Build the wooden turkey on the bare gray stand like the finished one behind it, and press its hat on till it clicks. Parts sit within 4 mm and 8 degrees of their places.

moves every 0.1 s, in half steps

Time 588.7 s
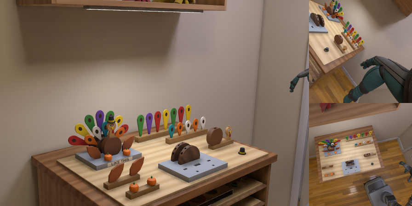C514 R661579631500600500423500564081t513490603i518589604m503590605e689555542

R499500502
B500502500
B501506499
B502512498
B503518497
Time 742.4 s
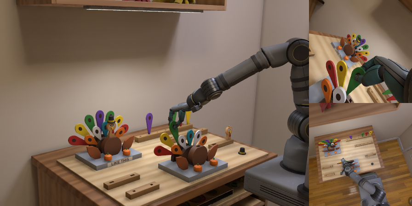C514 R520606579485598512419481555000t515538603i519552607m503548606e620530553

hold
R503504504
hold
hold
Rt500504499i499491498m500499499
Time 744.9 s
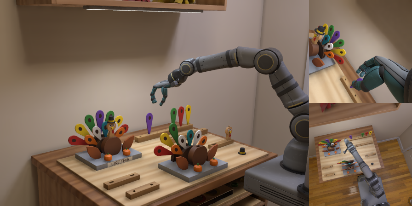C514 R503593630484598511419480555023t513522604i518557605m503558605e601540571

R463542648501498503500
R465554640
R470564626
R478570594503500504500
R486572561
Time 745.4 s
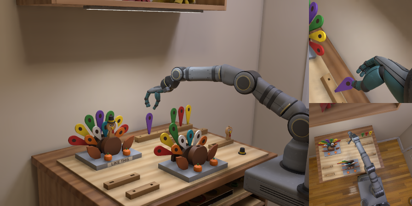C514 R496606656483598512419479554023t513522604i518557605m503558605e590563590

R491570529
R495566509
R497558501
R500548500
R500530500
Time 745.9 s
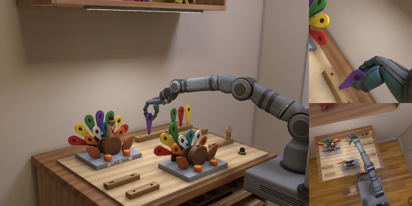C514 R495619659482598512419478554023t513522604i518557605m503558605e588570593

R502514501
hold
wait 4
R501498498
hold
hold
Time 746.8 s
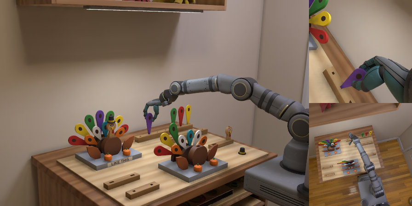C514 R495620658482598512419478554023t513522604i518557605m503558605e588570593

hold
Rt500506500i500494500m501495500
Rt500512499i500495500m500495501
Rt501512499i500495500m500495501
Rt501513498i500495500m500494500
Rt501510498i500495500m500494499
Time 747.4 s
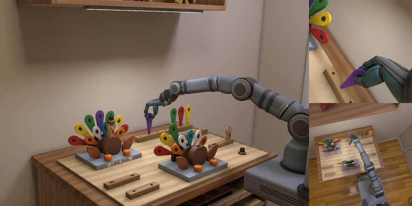C514 R495620658482598512419478554007t513533604i518552606m503552606e588570593

Rt501510497i500495500
Rt502514494m500495498
Rt502516492m501493497
Rt502518491i499493498m501491496
Rt502519490m501490496
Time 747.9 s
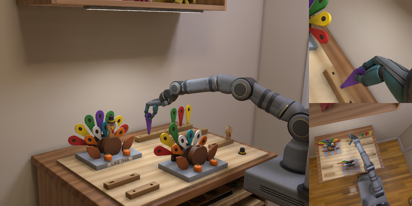C514 R495620658482598512419478554000t514538603i518553607m504550606e588570593

Rt502520489i499492498m500490495
hold
hold
R502482501
R503462499
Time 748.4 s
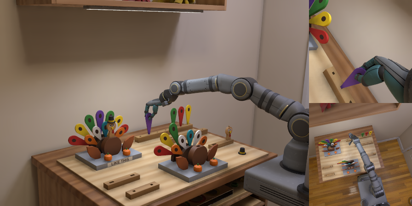C514 R495619658482598512419478554000t515539602i518553607m503549606e588570593

R504440497
R508430489
R521420459
R536414426
R552416392
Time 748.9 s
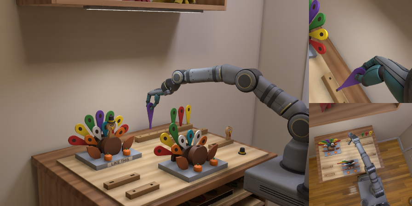C514 R498605652482598513419478554000t515539602i518554607m503548606e592558588

R564426373
R570438363
R573450357
R572460355
R573468353
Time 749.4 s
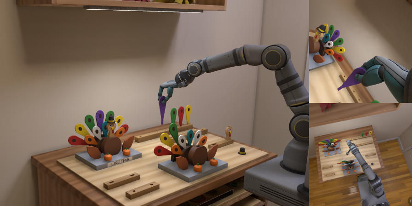C514 R512592624481597513419477554000t515539602i518554607m503548606e609535567

R574480351
R573492353
R567510364
R558526381
R541538418
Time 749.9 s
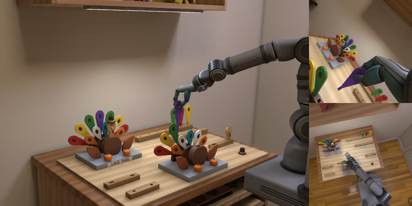C514 R526591593481597513419478554000t515539602i518554607m503548606e630528555

R523540451
R510530481
R504516493498500499500
hold
hold
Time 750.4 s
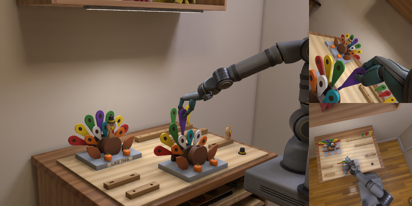C514 R529596587482598512419478554000t515539602i518554607m503548606e632528554

hold
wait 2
R500498504
hold
hold
R498500504
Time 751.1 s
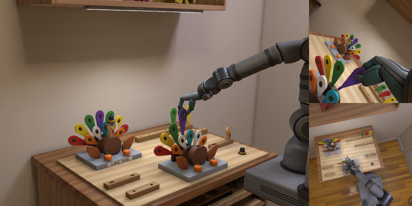C514 R529596587482598512419478555000t515539602i518554607m503548606e632528554

hold
hold
hold
R504502502498496499500
R505506503496490500500
R505508503495488502500
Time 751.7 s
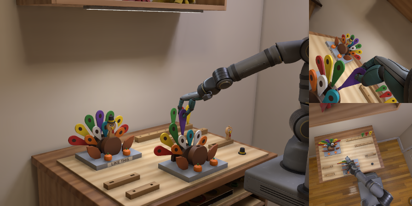C514 R529597587482598511418479553000t515539602i518554607m503548606e632528554

R505510503
R504512502499494502500
R501514503
R501514503
R501514503
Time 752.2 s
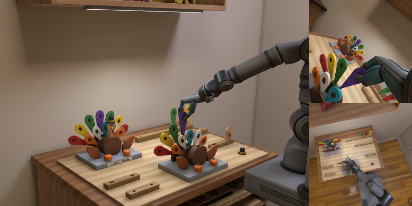C514 R530599587481598509416479549000t515539602i518554607m503548606e632528554

R502514501
R499514502
R499514502
R501514503
R501514503
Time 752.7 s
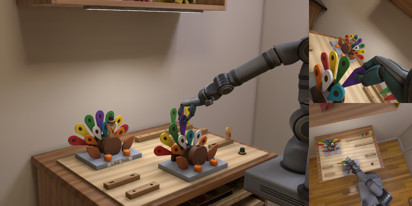C514 R530602587481598509416479549000t515539602i518554607m503548606e631528555

R502512501
R499512502
R499508502
R501506503
hold
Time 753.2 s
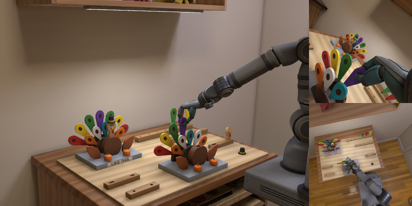C514 R530605587481598509416479549000t515539602i518554607m503548606e629528555

hold
hold
Rt499502500i500494499m501499500
Rt500501500i500498500m500499500
Rt500500499i500501500m500501500
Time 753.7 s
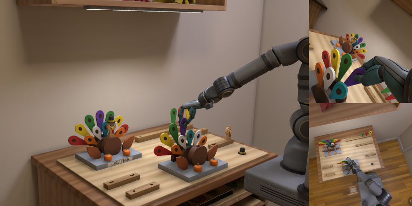C514 R530605587481598509416479549002t515537603i518554608m503549606e630528555

Rt500500499i500502500
R499500502t500499499i500502499m500502499
R499496502t500498500i500503500m500502500
R502480501t499493501i500505499m500506500
R504464502t499488502m500507500
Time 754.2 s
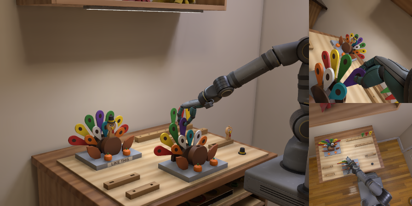C514 R530604587481598509416479549011t515533603i518558607m503554606e630528555

R504446502t498489501i500501498m500505499
R503436506t499492501
R501434532503502495500t499495500i500498499
R496442563510502489500m501500500
R489456603519504481500
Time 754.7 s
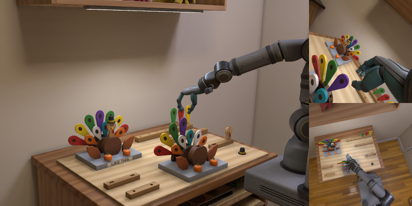C514 R530591593484598512415480549023t513522604i518557605m503558605e634528555

R484472634526504473500
R481488653529504470500
R481500662530504468500
R481512664528504472500
R483518665526504475500
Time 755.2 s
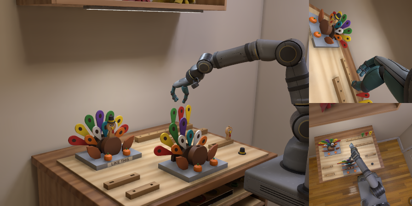C514 R527589626506595532413489549023t513522604i518557605m504557605e616531560

R483526665521504482500
R484530663516504486500
R484538663512502490500
R487544663510500494500
R489554659507500495500
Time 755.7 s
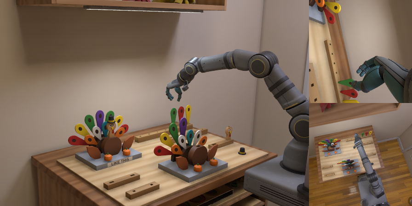C514 R523597661516590541413493550023t513522604i518557605m504557605e599544577

R493562650
R498572623
R504576590
R508576554
R508570527502500501500
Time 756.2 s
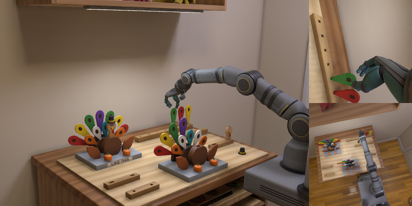C514 R523612682517589542413494550023t513522604i518557605m504557605e593564594

R510560515
R509550509
R506532505
hold
hold
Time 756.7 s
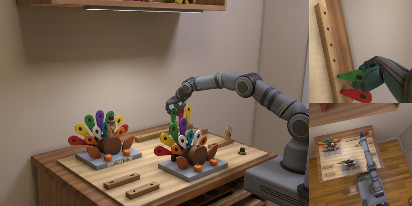C514 R525620684517589542414493550023t513522604i518557605m504557605e592567596

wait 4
R501498498
hold
hold
hold
Rt500505500i500495500m500494500
Rt500511500m499495501
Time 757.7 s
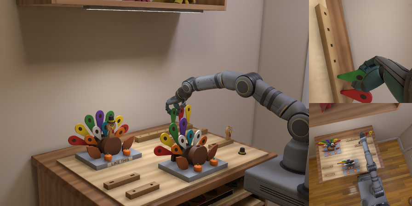C514 R525620684517589542414493550021t513523604i518556605m504556605e592566595

Rt500511499i500495500m499495501
Rt501512498i500495500m500494500
Rt501511497i500495500m500494499
Rt501510498i500495500
Rt501513496m500497499
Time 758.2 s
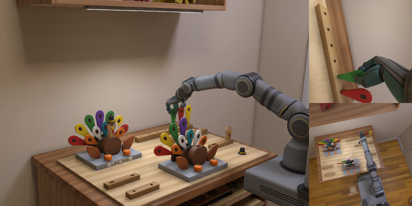C514 R525620684517589542414493550002t514535603i518551606m503549606e592566595

Rt501514495m501495499
Rt502517493m501493498
Rt502519491m501492498
Rt502519490i499494499m501491496
Rt501519489m500489495
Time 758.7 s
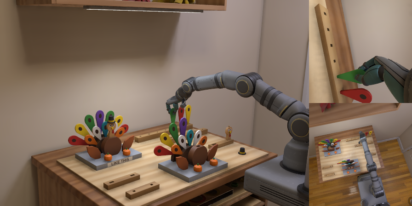C514 R525620684517589542414493550000t515539603i519554607m504550607e592566595

hold
R502498501
R502484501
R502466501
R502446496
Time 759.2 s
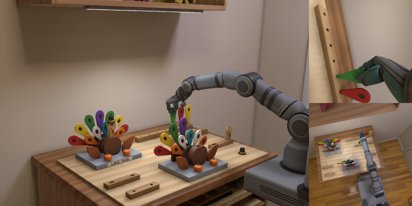C514 R525618684517589542413493550000t515540602i518555608m503549607e593566595

R504434488
R511426463498500504500
R519422433495500506500
R529426398492500511500
R536434376488500514500
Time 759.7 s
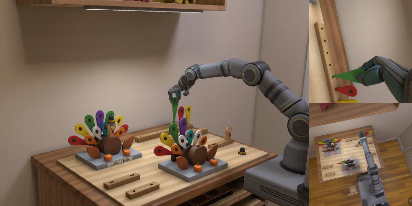C514 R527603674514590540414491550000t515541602i518555608m503549607e598551588

R538444359485500515500
R539454353485500515500
R538464350485500515500
R539472349485500515500
R537478348484500514500
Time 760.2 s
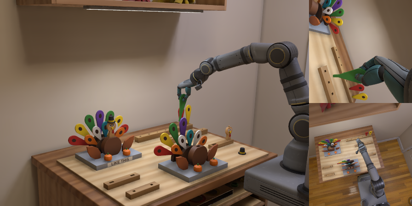C514 R534593643503595532415486551000t515541602i518555608m503549607e614533567

R535486347484500514500
R532494345484500514500
R529504346486500513500
R523518356487502511500
R516530375488502510500
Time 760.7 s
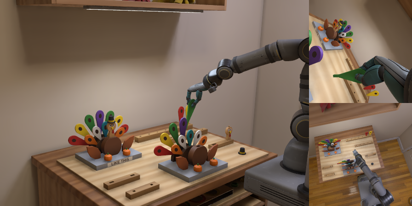C514 R541593609493597522417482552000t515541602i518555608m503549607e634528554

R505538410492500507500
R498536444
R496526473
hold
hold
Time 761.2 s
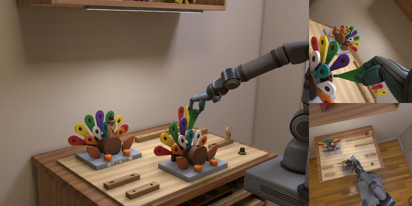C514 R541599596490598519417481553000t515541602i518555608m503549607e637528551

hold
hold
hold
hold
R500500504
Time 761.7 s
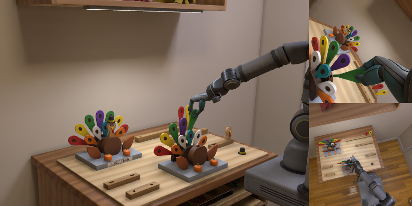C514 R541599596490598519417481553000t515541602i518555608m503549607e637528551

hold
hold
hold
hold
R501504503499494502500
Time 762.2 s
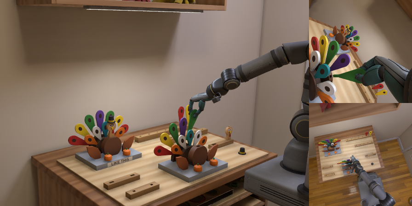C514 R541599597490598519417481553000t515541602i518555608m503549607e637528551

R503508504500488504500
R503510504499484506500
R504510502500484504500
R502510501500488504500
R500512500
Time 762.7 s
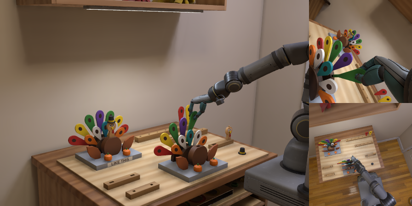C514 R541601597485597518413478544000t515541602i518555608m503549607e638528552

R498514499
R496514498
R496514498
R496514498
R495514497
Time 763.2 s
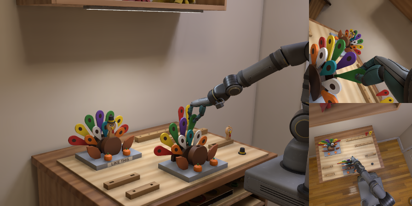C514 R540604596484597518413478544000t515541602i518555608m503549607e636528551

R496514498
R496514498
R496512498
R496512498
R496510498
